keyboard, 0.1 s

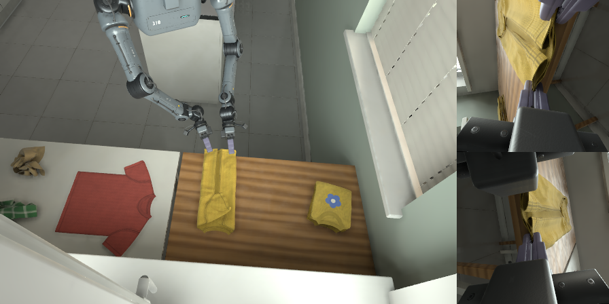R -33 1301 835, 37 39 -84, -2 -90 -43, 4. L 81 1300 826, 12 42 -90, 2 90 43, 5. Base. Camera 2093, 4 84 53, 100 -5 0

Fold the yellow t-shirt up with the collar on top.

R> r3 w2 i1 x3 L> r3 w2 i1 x1
